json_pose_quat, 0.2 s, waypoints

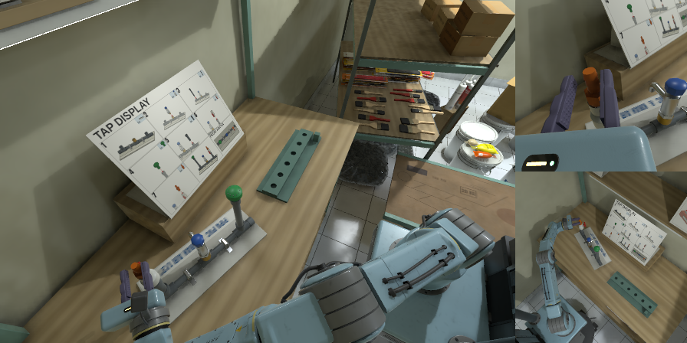R 648 404 222, 78 -61 10, -62 -79 2, 30. Camera 337 430 723, 33 -56 -76, -88 -47 -4
{"arm": {"position": [0.648, 0.404, 0.222], "rotation": [0.251, 0.636, -0.210, 0.699], "gripper": 0.030}}

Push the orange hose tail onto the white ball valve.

{"arm": {"position": [0.603, 0.425, 0.232], "rotation": [0.253, 0.630, -0.210, 0.704], "gripper": 0.070}}
